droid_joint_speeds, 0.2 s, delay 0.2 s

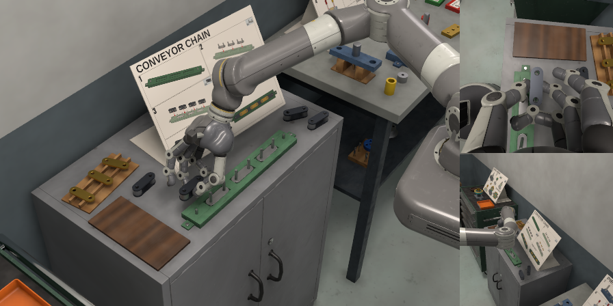R joints 45 87 81 107 116 -61 -98, 614 213 83, 12 49 -87, 99 -14 6, 11, tips 0 -20 177, 30 39 178, 0 15 179, -30 -25 119. Torso joints 884. Base. Camera -53 1139 1210, 39 -63 -67, -85 -52 0

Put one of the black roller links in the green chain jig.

[0.05, 0.00, -0.02, 0.09, -0.07, 0.04, 0.00, 1.00, 0.000, 0.000, 0.000, 0.000, 0.000, 0.000, 0.000, 0.000, 0.000, 0.000, 0.000, 0.000, -0.001, 0.000, 0.000, 0.00]
